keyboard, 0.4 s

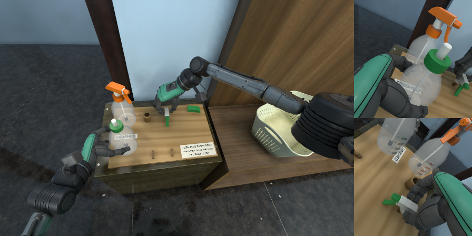R 0 480 368, 0 100 1, -99 0 -13, 23, tips 15 28 125, 23 66 126, 6 66 125, -10 40 66, -22 39 59. L -148 466 226, 69 53 49, 59 -2 -81, 69, tips 16 -5 124, 24 -90 125, 7 -89 125, -10 -43 55, -22 -42 51. Base. Head -10 25. Camera 975, 7 82 57, 100 -9 0

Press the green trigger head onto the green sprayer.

R> x23 thumb 0 4 0 index 0 -7 0 middle 0 -6 0 L> x15
